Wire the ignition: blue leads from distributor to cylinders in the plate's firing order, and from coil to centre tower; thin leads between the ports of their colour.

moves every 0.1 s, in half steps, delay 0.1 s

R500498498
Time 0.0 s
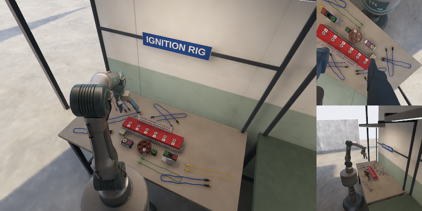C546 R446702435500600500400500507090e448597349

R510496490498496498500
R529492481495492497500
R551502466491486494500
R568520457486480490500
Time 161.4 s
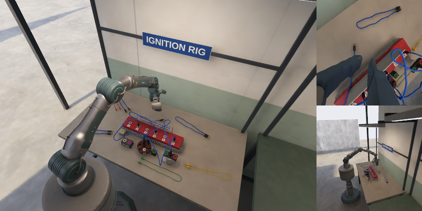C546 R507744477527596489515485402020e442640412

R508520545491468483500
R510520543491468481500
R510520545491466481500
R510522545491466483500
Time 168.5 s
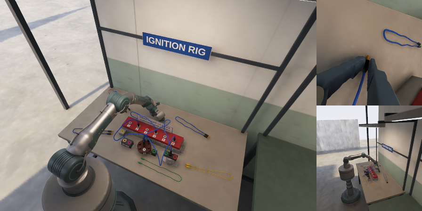C546 R516791492558581495550460423011e443679430

hold
hold
hold
R496474503
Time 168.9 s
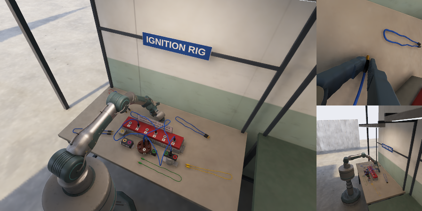C546 R516792492558581495550460423011e443679430

R492446510500502502500
R488416510503508506500
R482404503506514511500
R479392496511520516500
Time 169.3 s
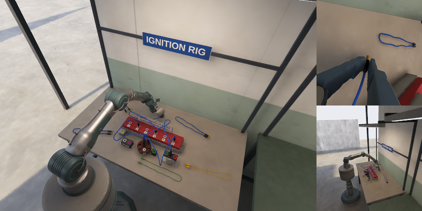C546 R514780494556583495549462421010e441673429

R474388488512526522500
R473386485512528524500
R473386485513528526500
R473386487515530526500
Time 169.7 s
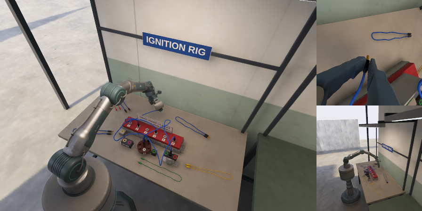C546 R510758492542591494538476411010e440656423

R471386487515530526500
R471386487513530526500
R471386485513528526500
R471386487513528526500
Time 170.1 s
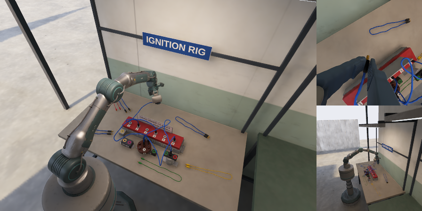C546 R504735489524597497522491403010e440643416

R473384487515530526500
R473384487515530526500
R473384487515530526500
R473386487513530526500
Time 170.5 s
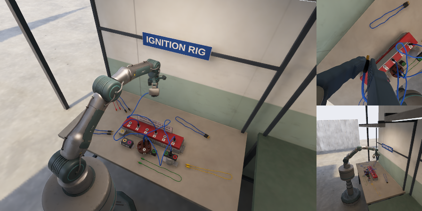C546 R499712487507600504502504400010e440634408

R472392483513528526500
R474420470515528526500
R475454452515528526500
R477500431515530526500
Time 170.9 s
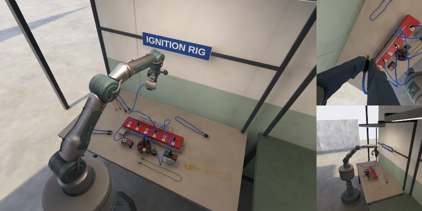C546 R494694482491599515480513403010e440627400

R479532414513530526500
R481550406513528526500
R483552406512528524500
R481552406512528524500
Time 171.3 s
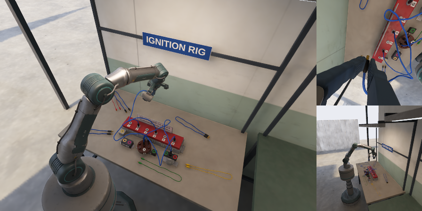C546 R490701465478593528458517411010e438616386

R481552406512528524500
R481552406512528524500
R483552406512528524500
R483552406514528524500
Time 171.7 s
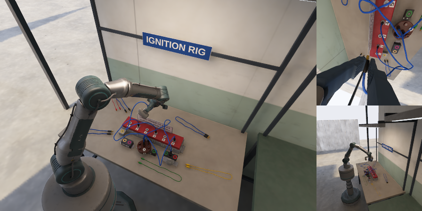C546 R487712446470585542438516424010e438610373

R483552406514528524500
R484548409512526524500
R485544415510524523500
R487538429509520519500
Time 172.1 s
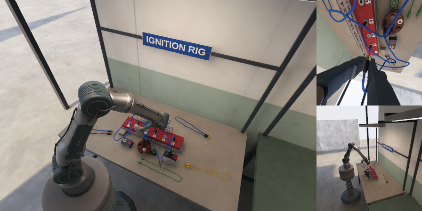C546 R484723428466575557421511439010e442609364

R490530445507516515500
R492516469
R496504489500502502500
hold
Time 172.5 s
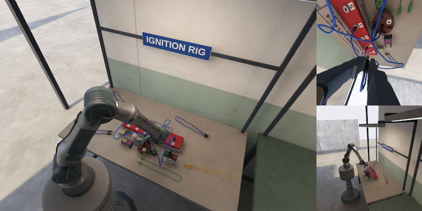C546 R483729418465569564415506447010e447611359

hold
hold
hold
hold
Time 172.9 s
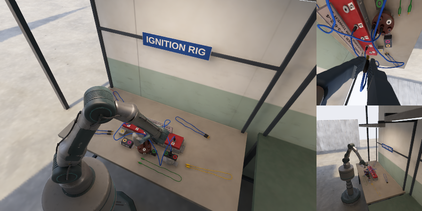C546 R483729419466569564415506447010e447611359

hold
hold
hold
R494512479503506506500
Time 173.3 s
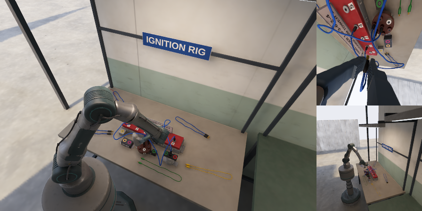C546 R483729419466569564415506447010e447611359

R490530457506512511500
R487550437511518516500
R486562431511520518500
R489582449511522518500
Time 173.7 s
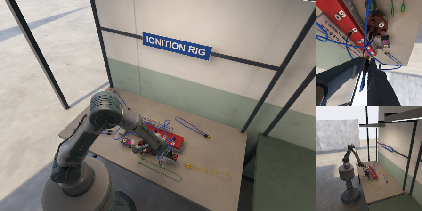C546 R481737409466563570410501456010e453614355

R494596477509520517500
R497596494
R498584498500504502500
R497566496
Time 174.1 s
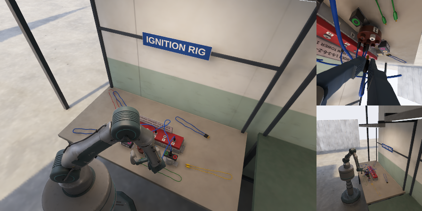C546 R481756405468555577406495465010e470629351

R497550496
R498526498
hold
R498498498
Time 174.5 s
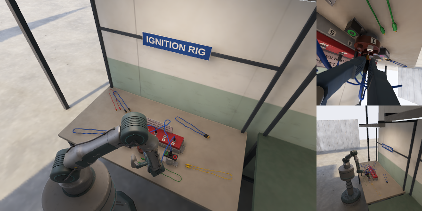C546 R480765405469555577406495466010e477637352

hold
hold
hold
hold
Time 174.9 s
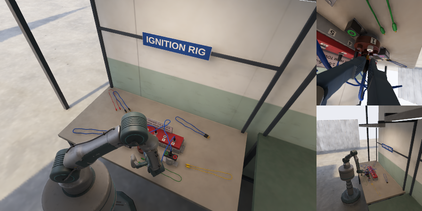C546 R480765405469556577406495466010e477637352

R498514498502500502500
R498528500505500503500
R504528509
R508516521
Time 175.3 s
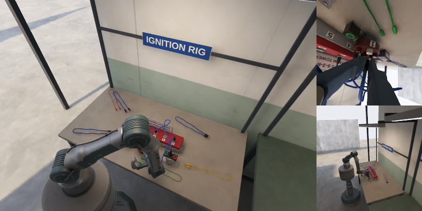C546 R480769405468554578406494466010e479641352

R510506533
R513500538
R516498544
R516498544
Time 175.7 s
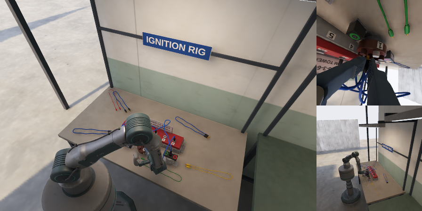C546 R483771412468554578406494466010e481644357

R512498532
R507496517
R499496496
R493496483
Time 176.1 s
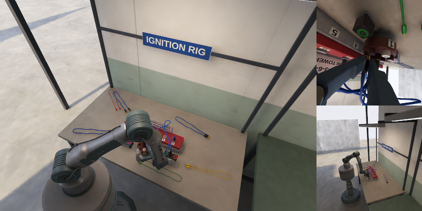C546 R486771418468554578406494466010e480645362

R491498483
hold
R498502498
R498504500
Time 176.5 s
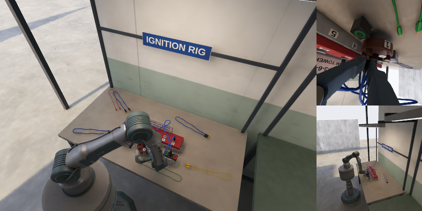C546 R485771416468554578406494466010e480645360

R498504498
R496504499
R498504498
hold
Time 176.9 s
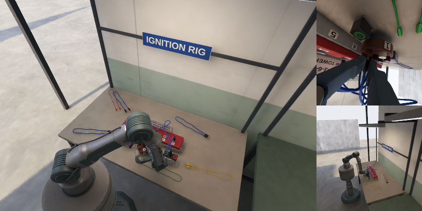C546 R485772416469554578406495466010e481646360

R500502502
R498502502
hold
R498498498
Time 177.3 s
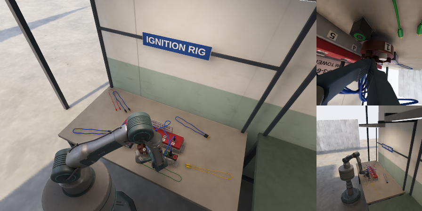C546 R485773417468554578406494466000e481647361

hold
hold
hold
hold
